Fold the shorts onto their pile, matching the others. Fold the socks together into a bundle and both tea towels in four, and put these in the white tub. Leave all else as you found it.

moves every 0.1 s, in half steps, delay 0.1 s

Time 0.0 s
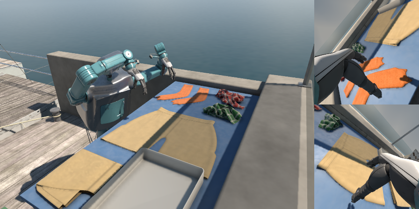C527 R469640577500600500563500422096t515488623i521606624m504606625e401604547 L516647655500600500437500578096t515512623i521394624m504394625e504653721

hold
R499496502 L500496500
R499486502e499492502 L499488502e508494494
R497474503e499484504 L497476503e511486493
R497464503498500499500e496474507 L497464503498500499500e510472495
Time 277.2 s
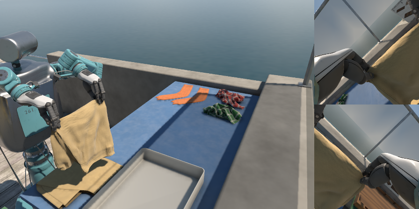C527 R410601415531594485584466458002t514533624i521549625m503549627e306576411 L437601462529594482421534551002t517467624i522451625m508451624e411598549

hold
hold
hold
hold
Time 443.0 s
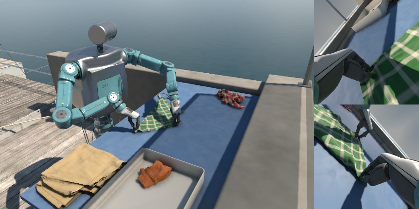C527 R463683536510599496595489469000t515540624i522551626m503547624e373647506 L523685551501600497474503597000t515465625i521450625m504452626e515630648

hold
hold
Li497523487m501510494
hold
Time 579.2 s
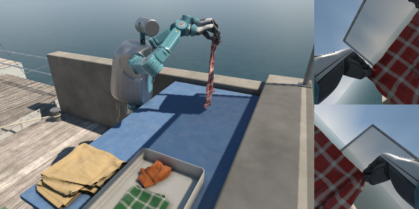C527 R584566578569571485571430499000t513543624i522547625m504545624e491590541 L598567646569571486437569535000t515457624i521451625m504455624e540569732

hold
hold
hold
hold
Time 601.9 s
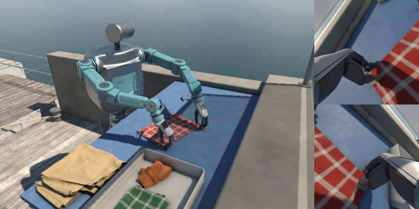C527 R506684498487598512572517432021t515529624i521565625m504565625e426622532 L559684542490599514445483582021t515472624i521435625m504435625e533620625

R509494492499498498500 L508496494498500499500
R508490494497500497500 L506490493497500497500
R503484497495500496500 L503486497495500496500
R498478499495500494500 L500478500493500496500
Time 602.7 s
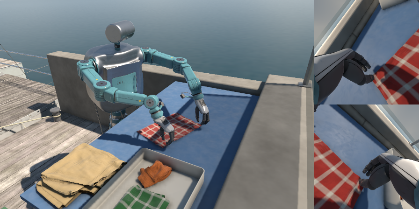C527 R507677497493599507573510432021t515529624i521564625m504565625e423619529 L560678541494600508444490582021t515472624i521435625m504435625e537617628

R498478501497500497500 L497480503496500499500
L499488502498500499500
R500496500
hold
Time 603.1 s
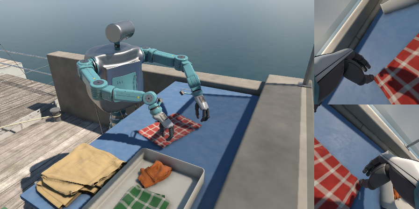C527 R507673497495600505573507432021t515529624i521564625m504565625e420617528 L560673541496600506444493583021t515472624i521435625m504435625e539614631

hold
R496496501500498500500t500497500i500504500m500504500 L493496502498498499500t500503500i500496500m500496500
R491492503498496499500t500491500i500509500m500509500 L486490506t500509500i500491500m500491500
R486486506499496498500t500487500i500513500m500513500 L476484510499496498500t500513500i500487500m500487500
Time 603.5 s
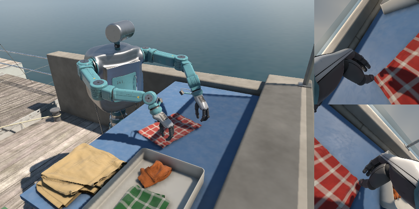C527 R507672497495600505574507433022t515528624i521565625m504566625e420617527 L559672541496600505444493582022t515472624i521435625m504434625e539614631

R481482507499494498500 L469482514499494498500
R475476507497492497500 L457478516497492497500
R470472510497490495500 L449472518495492496500
R463468512497488495500 L440468520495490496500
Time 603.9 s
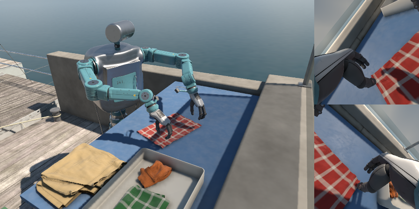C527 R503669498497600503577504436047t515516624i521578625m504578625e413616524 L553668544498600503440496580047t515484624i521422625m504422625e541611635

R461470513495486494500 L433468522495488496500e506476508
R459474513495484494500 L427472520495488496500e501478502
R459478513495486494500 L427480520495488496500e497484495
R459484511497486495500 L426486516495488496500
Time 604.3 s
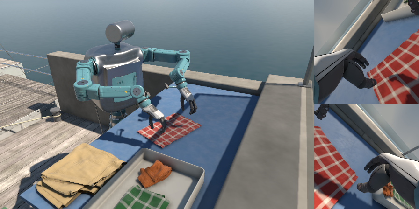C527 R495662501501600499583499444048t515515624i521578625m504578625e401614520 L539662548501600499434502575048t515485624i521422625m504422625e543607638

R459494511497484495500 L426494516497488497500
R457498510499484498500 L425496513499488498500
R459500511500482500500 L424498511500486500500
R460500509500482500500 L422500508500486500500
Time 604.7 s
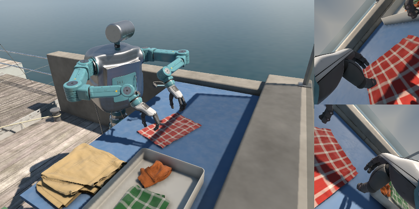C527 R486660503505600497588494453048t515515624i521578625m504578625e389614518 L524660551504600496428506569048t515485624i521422625m504422625e541606634

R460502509500482500500e454494501 L423502506500486500500e466496452
R458500508500482500500 L422502504500486500500
R460500509501482498500 L420500501500488500500
R460500509502484499500 L419500499500488500500
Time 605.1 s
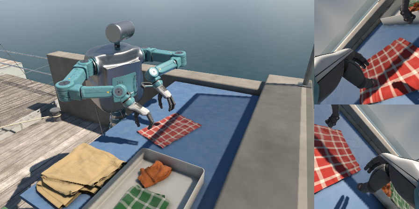C527 R476660505506600497594494467048t515515624i521578625m504578625e377613518 L505660553505600496420506560048t515485624i521422625m504422625e532606621

R460500507502484501500 L420500497501486498500
R463500506500484500500 L426500495501488498500
R467500507500486500500 L435500495500490500500e447490459
R474500505500488500500 L447500497500492500500e455486468
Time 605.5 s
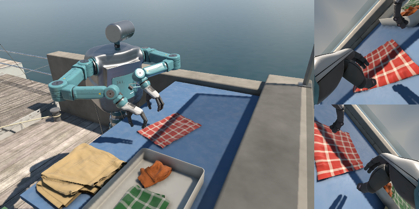C527 R469660506507600498597493477048t515515624i521578625m504578625e370613519 L490660552506600496415507553048t515485624i521422625m504422625e523607613

R480500504500490500500 L457500496500492500500e462494474
R485502502500494500500 L468500497
R489500501500496500500 L476500497500496500500
R493500502
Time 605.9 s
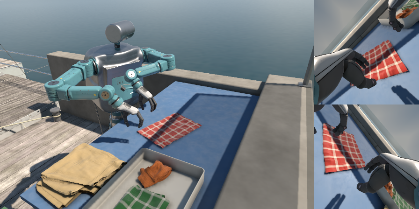C527 R464660507507600498599493484048t515515624i521578625m504578625e366613520 L481660551506600496413507548048t515485624i521422625m504422625e515606607

L496500499
R500500500
hold
hold
hold
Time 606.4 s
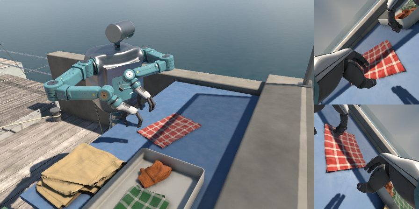C527 R463660507507600499599493485048t515515624i521578625m504578625e365613520 L479660551506600496412507547048t515485624i521422625m504422625e513606606

B500499502
B500494508
B500487518
B500479527
B501473535
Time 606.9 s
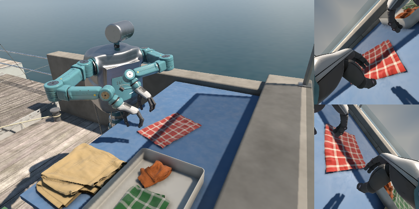C527 R466660507507600499599493489048t515515624i521578625m504578625e367613515 L480660551506600497411507544048t515485624i521422625m504422625e511606608

B501467543
B502461551
B502456558
B502452564
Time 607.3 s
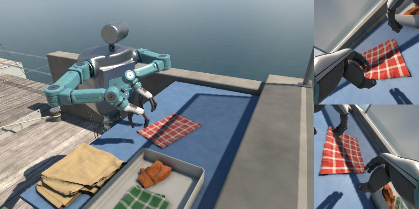C527 R473660505507600500600493501048t515515624i521578625m504578625e374613502 L482660550507600497406507533048t515485624i521422625m504422625e507606610

B503448569
B504445573
B504443577
B504441579
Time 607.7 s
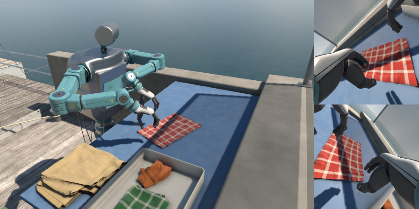C527 R488660504507600501597493524048t515515624i521578625m504578625e395613475 L486660550507600499401507510048t515485624i521422625m504422625e495606614

B504440580
B504440580
B504440579
B504442577
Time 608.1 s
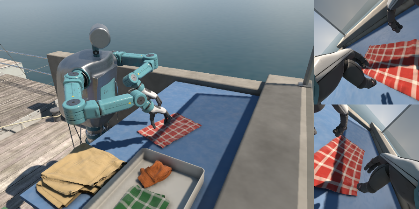C527 R504660507506600503588493547048t515515624i521578625m504578625e420613456 L490660550507600501401507485048t515485624i521422625m504422625e483606615

B503445574
B503448569
B503451564
B502456559
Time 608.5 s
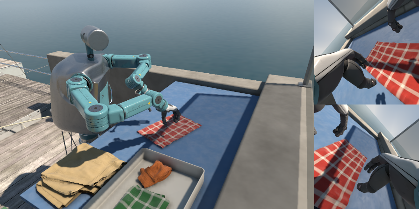C527 R517660512505600504575493566048t515515624i521578625m504578625e446613444 L494660552507600502407507464048t515485624i521422625m504422625e473606614

B502461552
B501467544
B501473536
B500479528
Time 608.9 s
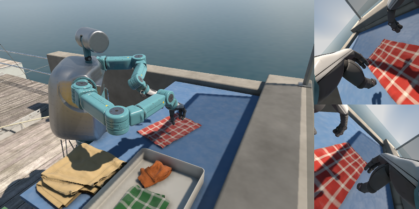C527 R525660518505600505564493576048t515515624i521578625m504578625e464613440 L496660553506600503414507450048t515485624i521422625m504422625e466606611

B500485520
B500492510
hold
hold
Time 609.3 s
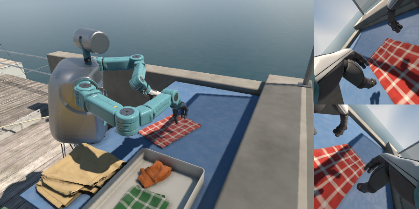C527 R527660519505600505560493579048t515515624i521578625m504578625e469613439 L497660554506600504416507446048t515485624i521422625m504422625e465606610

hold
hold
hold
R501506502t500497500i500503500m500503500 L502506501t500503500i500497500m500497500
R505514506 L506514502499500502500
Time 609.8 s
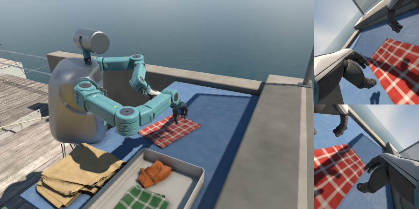C527 R527660520505600505560493579048t515515624i521578625m504578625e468613439 L497660554506600504416507446048t515485624i521422625m504422625e465606611

R507524506498500501500 L508524502
R508530509 L510530503497498503500
R509538511497502503500 L510538503497498503500e499534502
R509546511497502503500 L511546503497498503500e498546506
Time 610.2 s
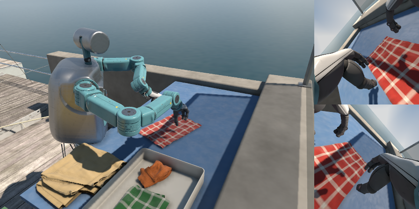C527 R528664521504600504560494579053t515513624i521581625m504581625e470615441 L498664554505600503416506445054t515488624i521419625m504419625e465609611

R508550507497502503500 L510550503497498503500e498546501
R505548506497500503500 L508550502499498504500e496546501
R501548502498500501500 L504548501499500502500e492548500
R500548500 L500548500e492544500
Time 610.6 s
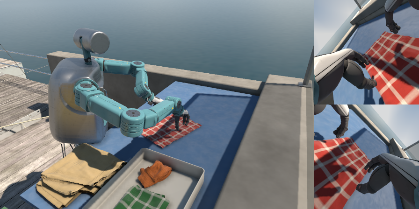C527 R530674523501600502561498579053t515513624i521581625m504581625e472619445 L500675555502600501417502444054t515488624i521419625m504419625e464618611

R500544500 L500542500e492540500
R500536500 L501536498e492540500
R500526500 L500526500e492530498
R500518500 L498518499
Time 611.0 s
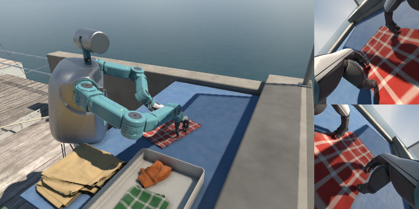C527 R530684523501600501562498579053t515513624i521581625m504581625e473623446 L500684555501600501417502444054t515488624i521419625m504419625e462629611

R500510500 L500510500
hold
hold
Rt500500501
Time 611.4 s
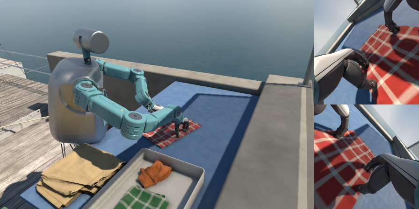C527 R530685523501600501561498579054t515512624i521581625m504581625e473623446 L500686555502600501417502444054t515488624i521419625m504419625e462629611

Rt500506500i500495500m500495500 Lt501494500i500505500m500505500
hold
Ri500495500m500495500 Li500505500m500505500
Ri500495500m500495500 Li500505500m500505500
Rt500505500i500495500m500495500 Lt500496500i500505500m500505500
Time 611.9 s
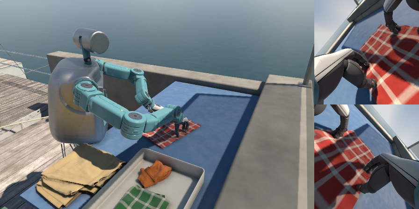C527 R530685523501600501561498579046t515515624i521576625m504576625e473623446 L500686555501600501417502444046t515485624i521424625m504423625e462629611

Ri500496500m500495500 Lt500496500i500505500m500505500
Ri500496500m500495500 Lt500495500i500504500m500505500
Rt501505500i500496500m500495500 Li500505500m500505500
Ri500496500m500495500 Lt501495500m500505500
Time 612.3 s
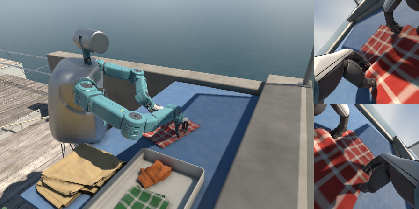C527 R530685523501600501561498579039t515516624i521570625m504570625e473623446 L500686555502600501417502444038t514483624i521429625m504429625e462629611

Rt501505500i500496500m500495500 Li500505500m500505500
Rt500505500i500496500m500495500 Lt501495500i500505500m500505500
Rt500505500i500496500m500495500 Lt501495500i500505500m500505500
Rt500506500i500496500m500495500 Lt500495500i500505500m500505500
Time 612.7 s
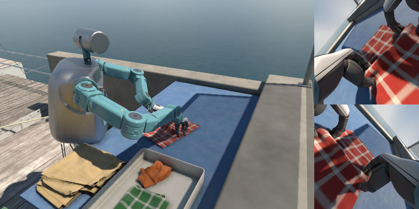C527 R530685523501600501561498579031t515519624i521565625m504564625e473623446 L500685555502600501417502444030t515480624i521435625m504435625e462629611

Ri500496500m500495500 Lt500495500i500505500m500505500
Rt501506500i500496500m500495500 Lt500495500i500505500m500505500
Rt501506500i500495500m500495500 Lt500494500i500505500m500505500
Rt501506500i500495500m500495500 Lt501494500i500506500m500505500
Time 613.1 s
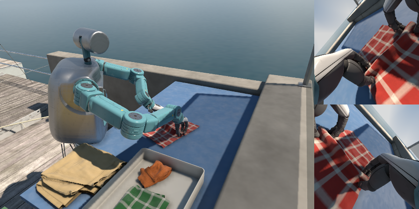C527 R530685523501600501561498579023t515522624i521561625m504559626e473623446 L500685555502600501417502444021t515477624i521440626m504440625e462629611

Rt500507500i500495500m500494500 Lt501494500i500506500m500505500
Rt500507500i500495500m500494500 Lt501494500i500506500m500506500
Rt500507500i500495500m500494500 Lt500494500i500507499m500506500
Rt500507500i500495500m500494500 Lt500494500i500507499m500506500
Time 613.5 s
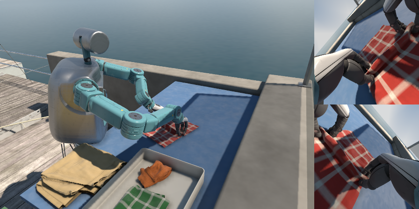C527 R530685523501600501561498579010t515528625i521555626m504552626e473623446 L500685555502600501417502444008t515470625i521447626m504447626e462629611

Rt500508499i500495499m500495499 Lt500493500m500505500
Rt500504499i500494499 Lt500493500
Rt502517495i499491496m501494496 Lt501491498i499505498m500503499
Rt503530489i498483492m501490494 Lt503476492i498514494m501508496
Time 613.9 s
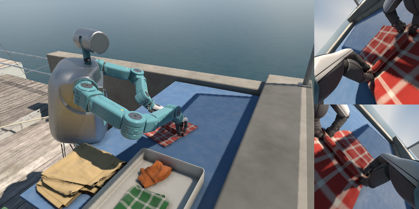C527 R530685523502600502561498579004t515531625i521551626m504549626e473623446 L500685555502600501417502444001t515468626i522452625m504452626e462629611

Rt505539481i497477487m501486492 Lt504464484i496521489m501512493
Rt505538482 Lt505460481i497524487m501513492
hold
Ri497478488
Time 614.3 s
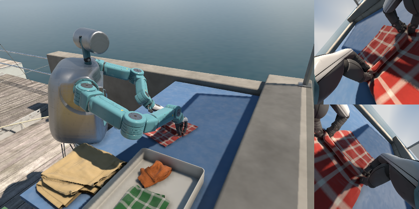C527 R530685523502600502561498579000t515533625i521548625m505549626e473623446 L500685554502600501417502444000t514466625i521453625m505453626e462629611

Rt505538482 Lt505461481
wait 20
R501504498 L499502502
R501500498 L499498502
R501492498 L501490502
R501484498 L499482502
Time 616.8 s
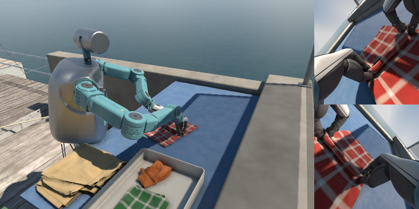C527 R530685523501600501561498579000t515533625i521548625m505549626e473623446 L500685555502600501417502444000t515466625i521452625m505453626e462629611

R501476498 L499474502
R501470498502500499500 L499470502501500498500
R501464498 L500466500502500499500
R501460498502500499500 L498462499502500499500
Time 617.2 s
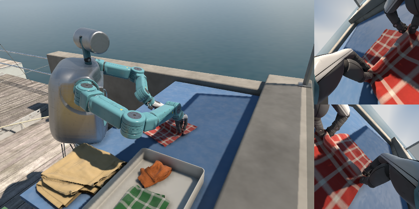C527 R530680523502600502561497579000t515533625i521548625m505549626e472621445 L500679555503600501417503444000t515466625i521452625m505453626e462627611

R502458499503500497500 L500460500503500497500
R502458501504500495500 L501460502504500495500e505474497
R504458501504500495500 L501460502506500495500e505472497
R504460501504502495500 L501462502505502497500e505474497
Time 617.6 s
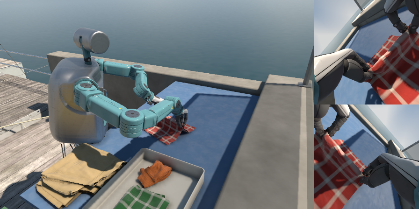C527 R530670523505600505561493579000t515533625i521548625m505549626e471618443 L501670555506600504417507444000t515466625i521452625m505453626e464621611

R506460502504502495500 L503462503505502497500e504474499
R505460504504500495500 L505460506506500495500e504464499
R505458504504500495500i497477488 L505458506504500495500e504454499
R504458501504502495500 L505460504504502495500e502460499
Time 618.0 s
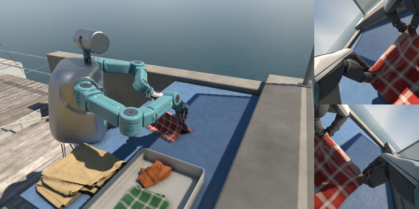C527 R531662524508599507562489578000t515534625i521548625m505549626e471616443 L502662556508599508417511445000t515466625i521452625m505453626e464616610

R504458501504502495500 L505460506506502495500e502468501
R503458503504502495500 L503460505506502495500e501462498
R505458504506502493500 L505458506506502495500e499454502
R506458502506502493500 L505458506504502495500e498456501
